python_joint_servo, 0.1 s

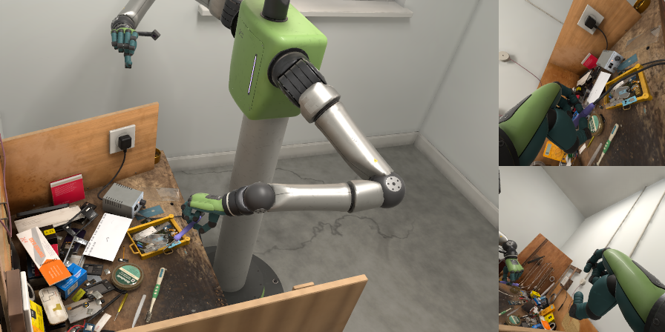R joints 98 69 -115 120 34 38 43, 434 -91 393, 21 86 -47, 3 47 88, 25, tips 17 19 107, 16 74 107, 6 44 74, -10 40 66, -22 39 59. L joints -47 57 32 126 -93 37 120, 381 369 163, 43 3 -90, -55 80 -24, 2, tips 18 -34 106, 19 -57 108, 6 -45 63, -10 -43 56, -22 -42 51. Camera 765 1231 1128, -41 -68 -61, -90 39 17
right.servo_j([1.705, 1.201, -2.008, 2.091, 0.600, 0.662, 0.749])
right.gripper.move(0.025)
right.move_thumb(0.017, 0.019, 0.107)
right.move_index(0.016, 0.074, 0.107)
right.move_middle(0.006, 0.044, 0.074)
right.move_ring(-0.010, 0.040, 0.066)
right.move_little(-0.022, 0.039, 0.059)
left.servo_j([-0.822, 0.990, 0.556, 2.196, -1.618, 0.654, 2.098])
left.gripper.move(0.002)
left.move_thumb(0.018, -0.034, 0.106)
left.move_index(0.019, -0.057, 0.108)
left.move_middle(0.006, -0.045, 0.063)
left.move_ring(-0.010, -0.043, 0.056)
left.move_little(-0.022, -0.042, 0.051)

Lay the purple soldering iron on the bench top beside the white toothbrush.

right.move_thumb(0.016, 0.019, 0.107)
right.move_index(0.017, 0.074, 0.107)
right.move_middle(0.007, 0.044, 0.074)
right.move_little(-0.021, 0.039, 0.059)
left.servo_j([-0.851, 0.983, 0.491, 2.143, -1.772, 0.606, 2.146])
left.gripper.move(0.000)
left.move_thumb(0.019, -0.040, 0.103)
left.move_index(0.020, -0.048, 0.103)
left.move_ring(-0.011, -0.042, 0.057)
left.move_little(-0.022, -0.042, 0.050)
